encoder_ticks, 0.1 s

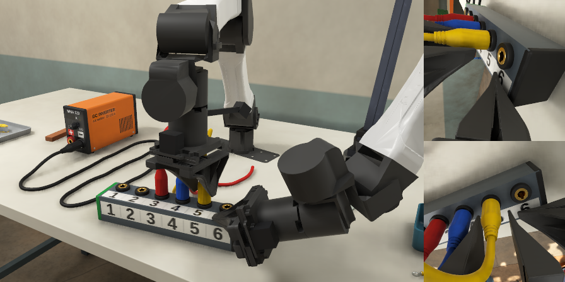R joints 25 36 65 77 90 18, 413 -120 886, 4 2 -100, -13 99 1, 32. L joints 31 34 113 -29 52 71, 427 -77 856, 30 -88 -36, -10 35 -93, 0. Camera 850 261 1179, -72 -60 -34, -64 77 0
2333,2456,2786,2922,3072,2249,32,2397,2432,3333,1714,2645,2860,0

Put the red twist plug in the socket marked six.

2330,2504,2675,2980,3072,2243,32,2397,2432,3333,1714,2645,2860,0
